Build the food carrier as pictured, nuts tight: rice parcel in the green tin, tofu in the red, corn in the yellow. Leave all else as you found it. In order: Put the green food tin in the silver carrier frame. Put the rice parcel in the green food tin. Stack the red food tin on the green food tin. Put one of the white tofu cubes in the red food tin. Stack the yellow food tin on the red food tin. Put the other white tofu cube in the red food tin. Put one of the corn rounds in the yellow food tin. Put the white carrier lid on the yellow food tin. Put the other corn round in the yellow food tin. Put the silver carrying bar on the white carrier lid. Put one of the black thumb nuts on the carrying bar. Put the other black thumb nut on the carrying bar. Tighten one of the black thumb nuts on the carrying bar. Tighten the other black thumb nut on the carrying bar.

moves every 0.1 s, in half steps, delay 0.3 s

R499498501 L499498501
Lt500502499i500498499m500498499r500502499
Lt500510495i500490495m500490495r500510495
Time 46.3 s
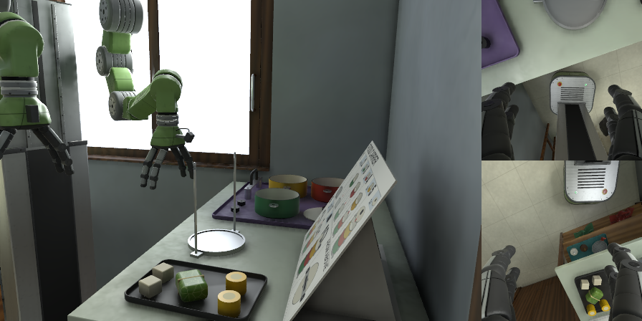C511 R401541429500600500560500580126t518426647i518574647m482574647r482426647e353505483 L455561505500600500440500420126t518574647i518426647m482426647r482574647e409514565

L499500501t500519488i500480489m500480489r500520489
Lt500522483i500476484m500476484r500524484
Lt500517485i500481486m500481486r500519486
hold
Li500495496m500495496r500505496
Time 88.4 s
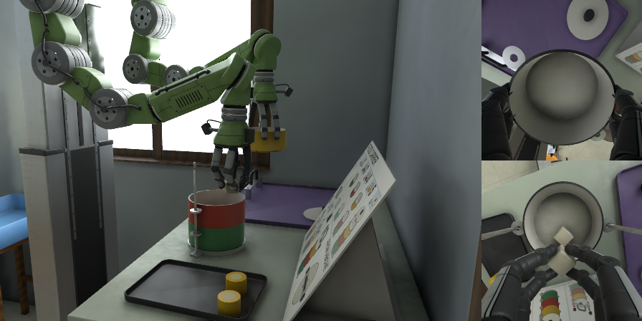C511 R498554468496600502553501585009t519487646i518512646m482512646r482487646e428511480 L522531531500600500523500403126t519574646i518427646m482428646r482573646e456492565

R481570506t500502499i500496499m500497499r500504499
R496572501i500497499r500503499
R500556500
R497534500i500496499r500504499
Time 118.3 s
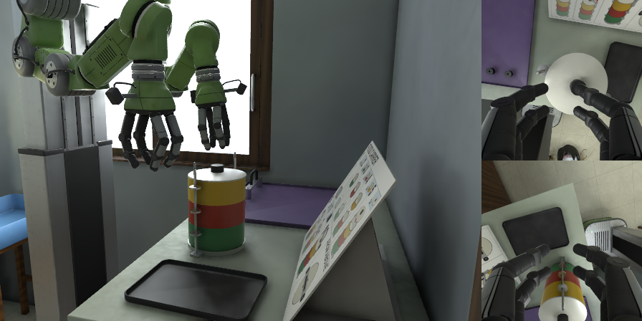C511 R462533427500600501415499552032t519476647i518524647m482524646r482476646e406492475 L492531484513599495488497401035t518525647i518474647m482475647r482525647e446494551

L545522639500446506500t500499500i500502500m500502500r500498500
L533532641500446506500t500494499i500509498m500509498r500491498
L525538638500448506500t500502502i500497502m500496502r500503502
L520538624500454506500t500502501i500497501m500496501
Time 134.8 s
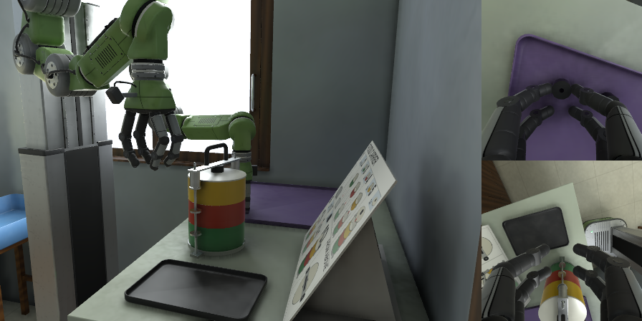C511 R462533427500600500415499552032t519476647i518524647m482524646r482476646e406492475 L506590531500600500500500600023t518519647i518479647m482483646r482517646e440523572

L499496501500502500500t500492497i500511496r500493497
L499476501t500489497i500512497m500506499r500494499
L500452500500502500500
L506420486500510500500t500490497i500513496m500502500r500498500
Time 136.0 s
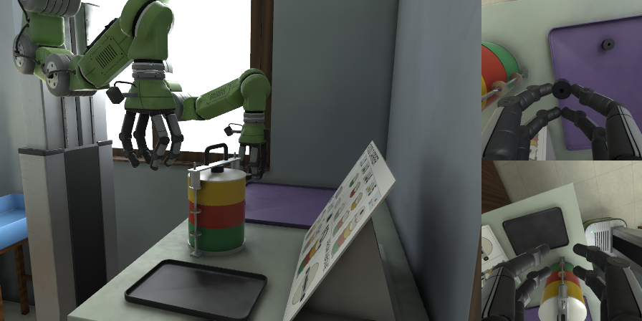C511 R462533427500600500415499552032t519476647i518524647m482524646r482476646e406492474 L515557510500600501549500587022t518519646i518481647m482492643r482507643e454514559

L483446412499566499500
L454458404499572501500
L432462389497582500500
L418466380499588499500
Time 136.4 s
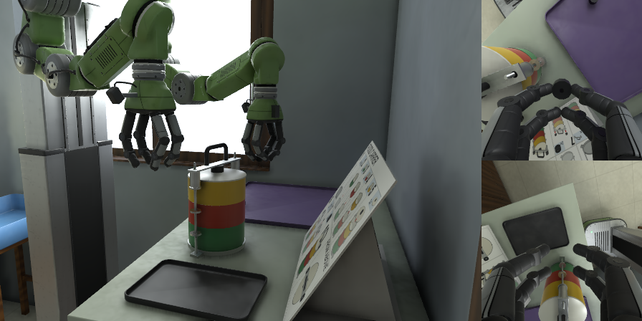C511 R462533427500600500415499552032t519476647i518524647m482524646r482476646e406492475 L519541489500600501585500553022t518519646i518481647m482492643r482507643e466499543

L412470379499588499500
L415470388499586501500
L420474402499578501500
L432480435497556500500
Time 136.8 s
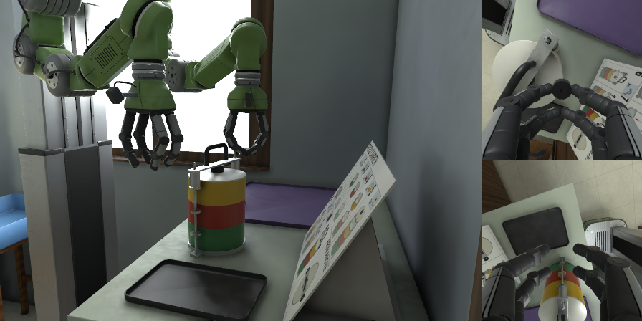C511 R462533427500600500415499552032t519476647i518524647m482524646r482476646e406492475 L506534466500600501600500497022t518519646i518481647m482492643r482507643e464490530

L439490470497534500500
L432500503
L424504521
L441516522
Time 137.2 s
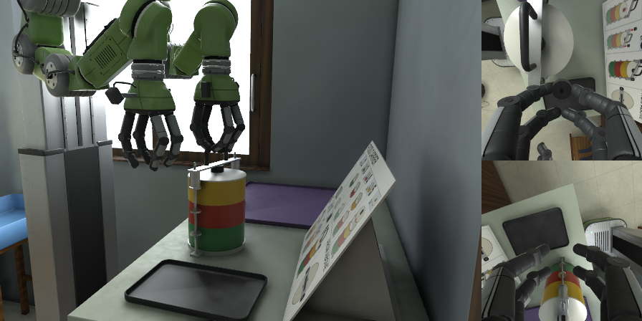C511 R462533426500600500415499552032t519476647i518524647m482524646r482476646e406492475 L490529448500600501587500451022t518519646i518481647m482492643r482507643e459481517

L467524514500500500500
L488520508
L497510503
hold
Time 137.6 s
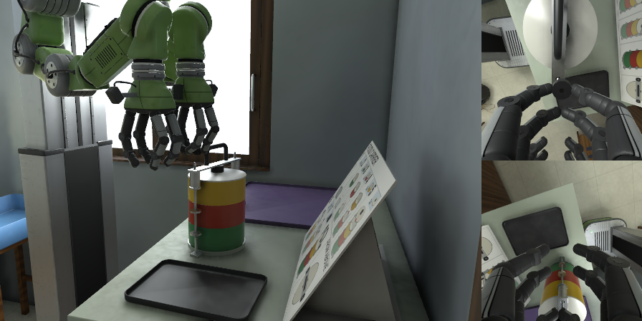C511 R462533427500600500415499552032t519476647i518524647m482524646r482476646e406492475 L478531450500600500585500448022t518519646i518481647m482492643r482507643e452486521

hold
hold
hold
L498496507
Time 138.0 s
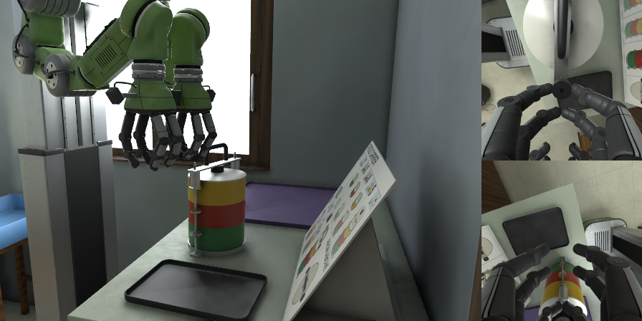C511 R462533426500600501415499552032t519476647i518524647m482524646r482476646e406492475 L477534450500600501585500447022t518519646i518481647m482492643r482507643e451487521

hold
hold
hold
L498500504
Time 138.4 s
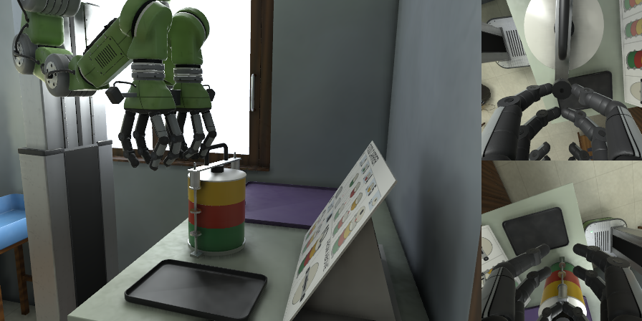C511 R462533427500600500415499552032t519476647i518524647m482524646r482476646e406492475 L477533451500600500585500447022t518519646i518481647m482492643r482507643e451487521

L500502506
L501504504
L500506503
L500508503
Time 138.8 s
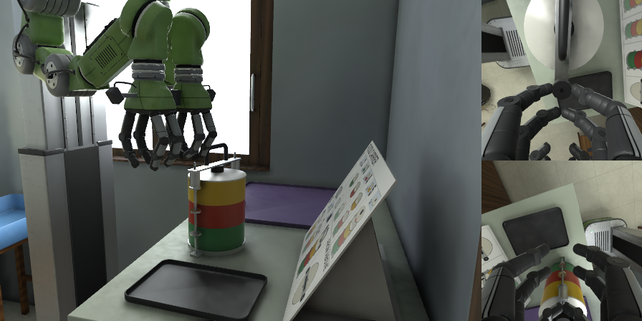C511 R462533427500600500415499552032t519476647i518524647m482524646r482476646e406492475 L477534451500600501585500447022t518519646i518481647m482492643r482507643e451488522

L500510503
L500510503
L498510504
L498514504
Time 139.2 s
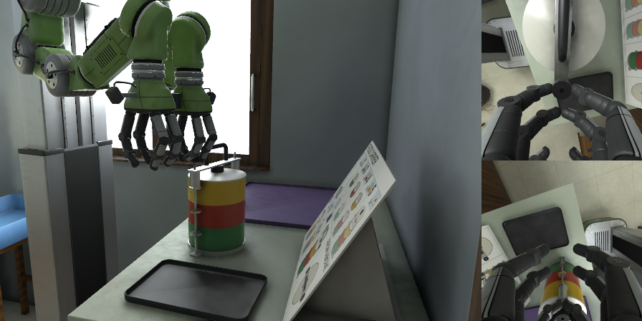C511 R462533427500600500415499552032t519476647i518524647m482524646r482476646e406492475 L477535451500600501585500447022t518519646i518481647m482492643r482507643e451488522

L498518504
L497518503
hold
hold
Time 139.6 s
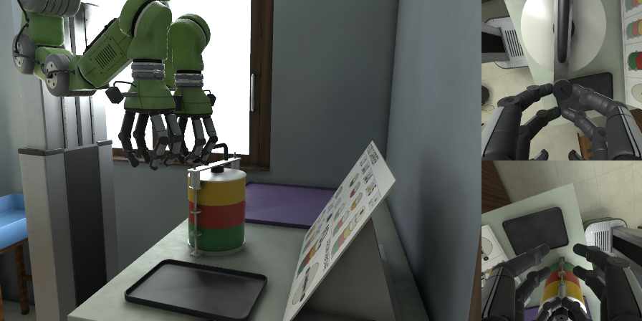C511 R462533427500600500415500552032t519476647i518524647m482524646r482476646e406492475 L477536451500600500585500448022t518519646i518481646m482492643r482507643e451489522

hold
hold
Lt500496499i500507498
Lt500501500i500501500m500501500r500499500
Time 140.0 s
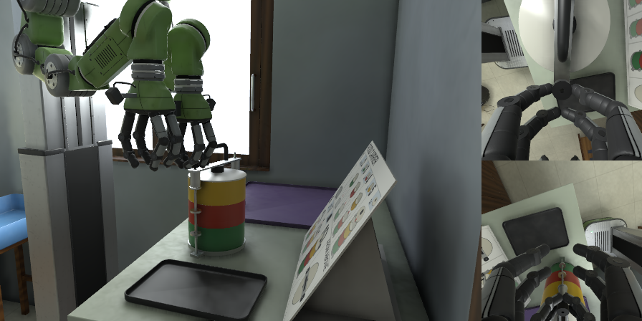C511 R462533426500600501415499552032t519476647i518524647m482524646r482476646e406492475 L477539451500600501585500447022t518519646i518481646m482492643r482507643e451490522

Li500499500m500499500r500501500
Lt500502500i500498500m500498500r500502500
Lt500502500m500497500r500503500
L500498503t500503499i500498499m500496500r500504500
Lt500505500i500495500m500488502r500513502
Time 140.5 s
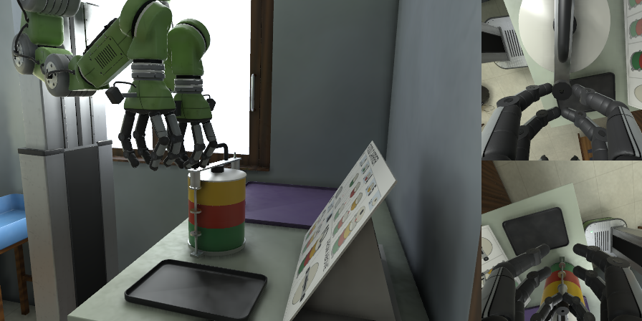C511 R462533427500600500415499552032t519476647i518524647m482524646r482476646e406492475 L477539451500600500585500447025t518521646i518479647m482492643r482507643e451490522

Lt500503500m500487503r500514503
Lt500502501i500497500m500489503r500512503
Lm500493502r500507502
L498484504m500496501r500504501
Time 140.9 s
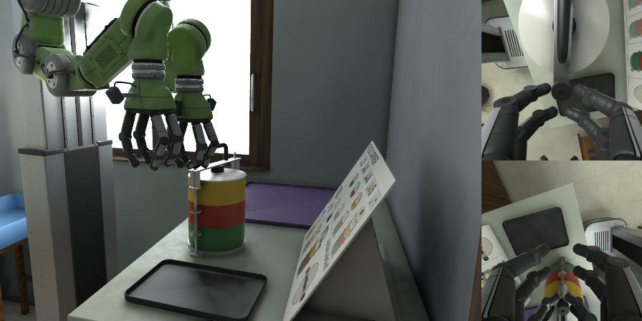C511 R462533427500600500415499552032t519476647i518524647m482524646r482476646e406492475 L477539451500600500585500448033t518525646i518476647m482484644r482515644e451490522

L498458504
L504438510500502500500
L513430520500506500500m500499500
R505498514t500497500i500503500m500503500r500497500 L532444544500516500500t500502500i500499500m500498500r500502500
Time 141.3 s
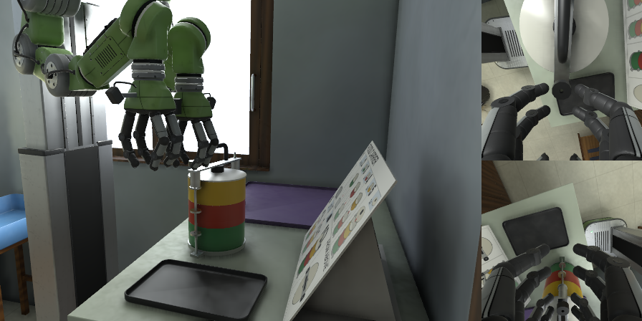C511 R462533427500600500415499552032t519476647i518524647m482524646r482476646e406492475 L477537451500600500585500448036t518526647i518474647m482475646r482525646e451490522

R517496533 L554470573500528500500m500498500
R529496552 L570492596500536500500i500499500
R537494564m500501500 L581500608500538500500
R541494571 L584502611501540501500
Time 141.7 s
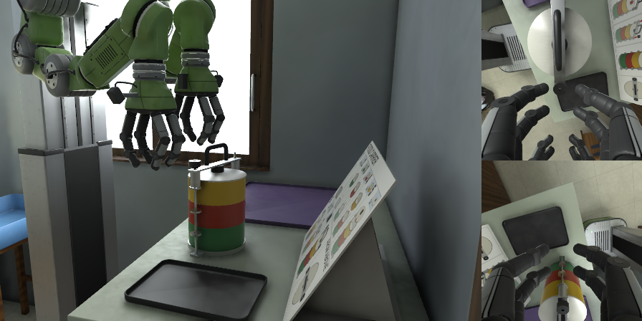C511 R463533428500600501415499552035t519474647i518525647m482526647r482475646e406492475 L482525457500600500581500441037t518527647i518473647m482474646r482526646e452484524

R543494572 L584502611503542500500
R536496565 L582504609501542499500
R529498555 L581506610501542499500
R520498539 L570518613500542500500e509496557
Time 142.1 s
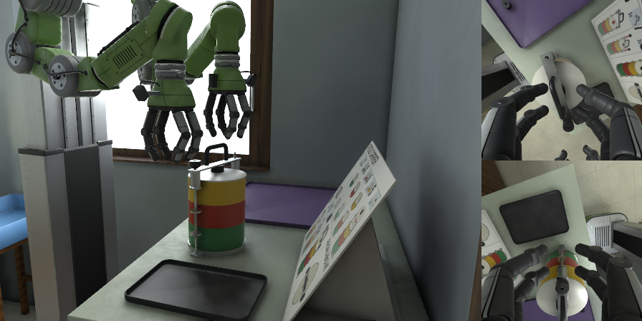C511 R471532441499600500415499552038t519473647i518527647m482527647r482473646e407493478 L498525478499600499562500421039t518528647i518473647m482473647r482527646e456484538

R509498519 L554534617501544499500
L531556616501544499500
L507574611501542499500e468546560
L492584606501542499500e458552558
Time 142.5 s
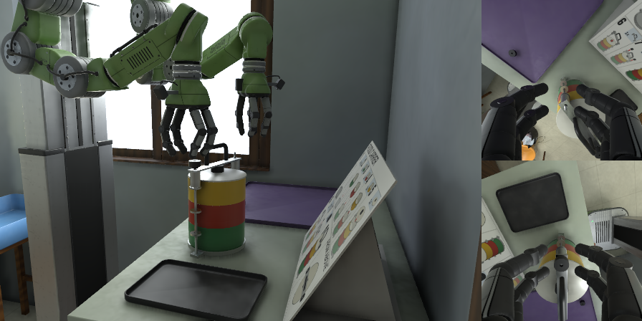C511 R476531451499600500415499552038t519473647i518527647m482527647r482473646e409493480 L514527501499600499535499406039t518528647i518473647m482473647r482527646e459484550

R499498501e503500497 L485588604501542499500e453548555
L485588601501540499500
L485590601501540499500
L483596590500536500500
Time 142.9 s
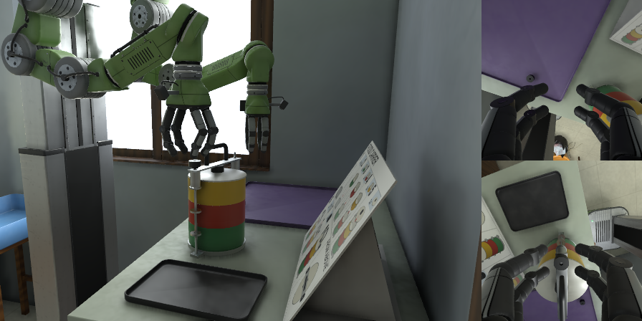C511 R476532451500600500415499552038t519473647i518527647m482527647r482473646e409494480 L516543523500600500505500400039t518528647i518473647m482473647r482527646e453491563

L480604573501528501500
L480600549503518500500
L485580525501508499500
L488552508
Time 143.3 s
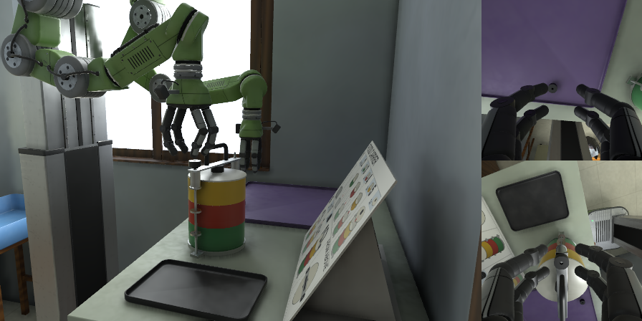C511 R477531451500600500415499552038t519473647i518527647m482527647r482473646e410493479 L513562543499600499478499402039t518528647i518473647m482473647r482527646e443499573

L494522503
L497504500
hold
hold
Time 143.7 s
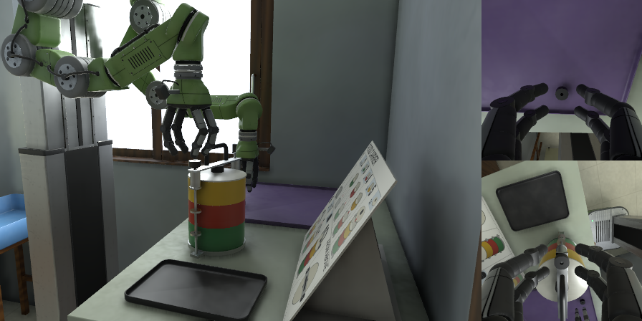C511 R477531451500600500415499552038t519473647i518527647m482527647r482473646e410493479 L510577547499600500473500404039t518528647i518473647m482473647r482527646e439505575

hold
hold
R497500497 L500500497
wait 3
L499516501
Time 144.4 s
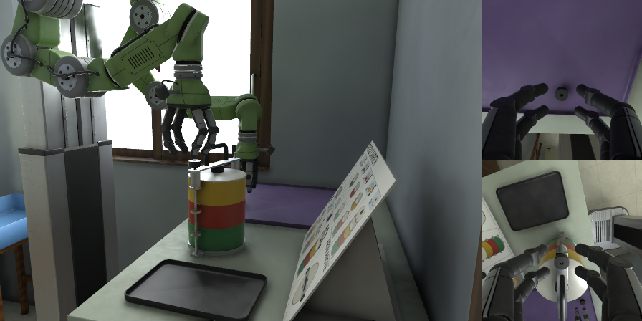C511 R477532451500600500415499552038t519473647i518527647m482527647r482473646e410493479 L510577547500600500473500404039t518528647i518473647m482473647r482527646e439505575

L499536501499500499500
L500548500
L500548500
L500540500
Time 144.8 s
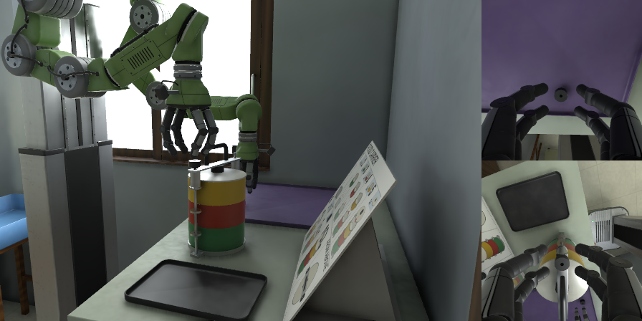C511 R477532450500600500415499552038t519473647i518527647m482527647r482473646e410493479 L510577547500600500473500404039t518528647i518473647m482473647r482527646e439505575

L499528501t500497500i500503500m500503500r500498500
L499514501500498497500t500491500i500508500m500508500r500492500
Lt500488500i500512500m500512500r500488500
Lt500488500i500512500m500512500r500488500
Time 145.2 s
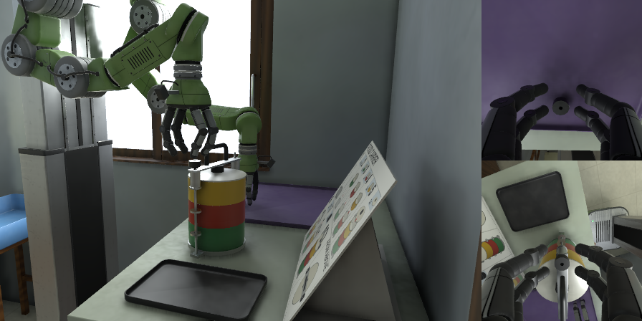C511 R477532450500600500415499552038t519473647i518527647m482527647r482473646e410493479 L510588547500600500473500404039t518528647i518473647m482473647r482527646e440508574

Lt500499499i500502499m500502499r500498499
Lt500499498i500503498m500507497r500494497
Lt500497497i500507496m500512495r500488495
Lt500495497i500508496m500513495r500487495
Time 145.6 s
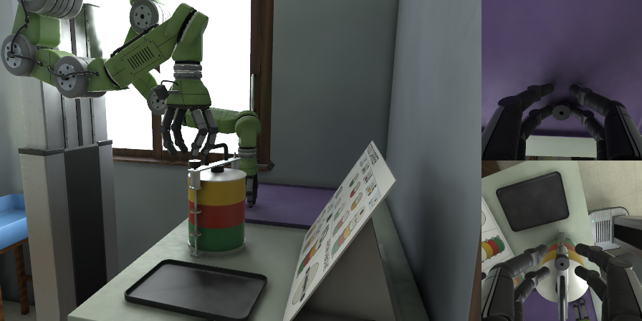C511 R477532450500600500415499552038t519473647i518527647m482527647r482473646e410493479 L510590547501600500474500403017t518516647i518483647m482480648r482520647e440509574

L499494501t500496499
L497476500i500502499r500488496
L500452497
L513426488500494500500
